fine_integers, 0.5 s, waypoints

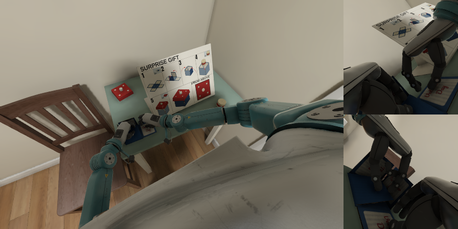R 469 -60 22, 38 33 -86, 66 55 51, 13, tips 15 33 123, 21 61 125, 4 61 125. L 462 2 38, 36 -36 -86, -74 45 -50, 4, tips 15 -33 124, 16 -60 125, 6 -44 74. Base. Camera 109 -33 627, 48 -26 -84, -48 -88 0
46945,-6007,2175,12015,25725,7010,1268,1501,3312,12293,2083,6064,12512,414,6095,12527,46193,209,3842,-13790,25426,-7524,364,1465,-3326,12432,1598,-6008,12543,590,-4371,7432,0,0,0

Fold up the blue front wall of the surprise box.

46826,-6114,1062,12012,25758,6887,3479,1398,1121,12630,2082,6084,12518,415,6110,12534,46283,221,2802,-13809,25435,-7524,687,1557,-3008,12517,1589,-6046,12549,582,-4354,7347,3,2,1
